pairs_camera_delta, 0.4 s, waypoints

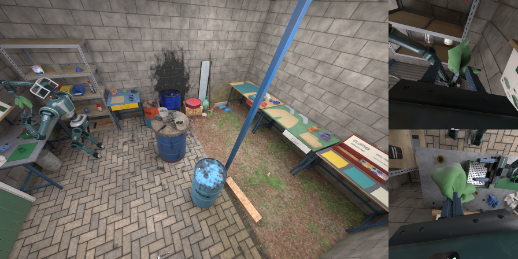R -2377 -428 1754, -7 72 69, 62 57 -54, 2. L -2310 -265 1808, -30 -89 35, -93 19 -31, 60. Base. Camera 1540, 7 -72 -69

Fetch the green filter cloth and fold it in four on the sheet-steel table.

R: position x=+6 y=-7 z=-12 rotation rx=-0.8 ry=+8.9 rz=+8.5 grip=-2 | L: position x=-11 y=-10 z=+5 rotation rx=+5.9 ry=-4.3 rz=-0.3 | base forward=+0 left=+0 turn_left=+0.0
